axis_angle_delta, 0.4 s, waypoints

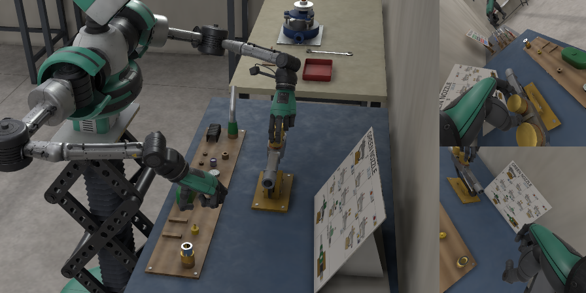R 412 -408 1045, 0 -1 -100, 90 43 0, 27, tips 16 17 107, 16 76 107, 6 44 74, -10 40 66, -21 39 60. L 528 66 987, -1 -3 -100, 0 100 -3, 42, tips 14 -19 124, 25 -76 126, 6 -75 126, -10 -43 56, -22 -42 51. Base. Camera 731 -1568 1969, -19 83 -53, 98 21 -3

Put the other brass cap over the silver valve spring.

right position: 0.0 -0.1 0.0; gripper: 2.7; thumb: -0.1 0.0 0.0; index: 0.0 0.0 0.0; middle: 0.0 0.0 0.0; ring: 0.0 0.0 0.0; little: 0.0 0.0 0.0
left position: -0.1 -0.1 0.1; rotation: -0.01 0.00 1.00 46.6; gripper: 4.8; thumb: 0.1 0.3 0.0; index: -0.1 -0.2 -0.1; middle: 0.1 -0.3 -0.1; ring: 0.0 0.4 0.7; little: 0.1 0.3 0.6
base: 0.0 0.0 0.0
